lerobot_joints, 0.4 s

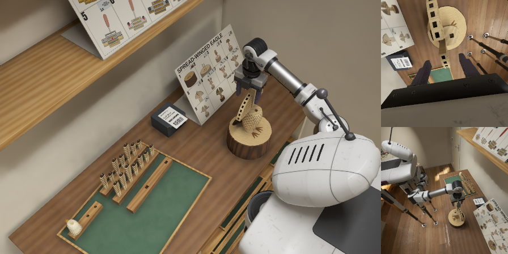R joints 98 111 -75 85 -69 105 -100, 566 -408 1169, 0 1 -100, -100 -6 0, 66. Torso joints 670. Base. Camera 118 504 2209, 39 -49 -78, -79 -61 -1
{"j1.pos": 97.8, "j2.pos": 110.6, "j3.pos": -75.3, "j4.pos": 85.5, "j5.pos": -69.4, "j6.pos": 105.4, "j7.pos": -100.1, "grip.pos": 60, "t1.pos": 669.6, "forward.pos": 0.0, "left.pos": 0.0, "turn_left.pos": 0.0}

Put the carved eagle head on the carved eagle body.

{"j1.pos": 95.9, "j2.pos": 111.5, "j3.pos": -72.3, "j4.pos": 91.2, "j5.pos": -66.8, "j6.pos": 105.6, "j7.pos": -98.7, "grip.pos": 60, "t1.pos": 669.6, "forward.pos": 0.0, "left.pos": -0.1, "turn_left.pos": 0.0}
